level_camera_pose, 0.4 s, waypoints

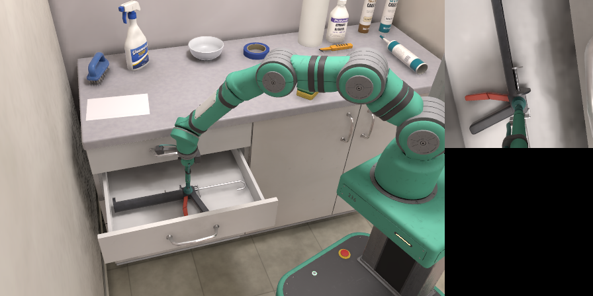R -113 1133 1090, -4 99 12, -27 -13 95, 40. Camera 1713, 1 65 76, 100 -1 0
R472783523496599512473487595040

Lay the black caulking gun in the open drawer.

R473778521496599514473486595040
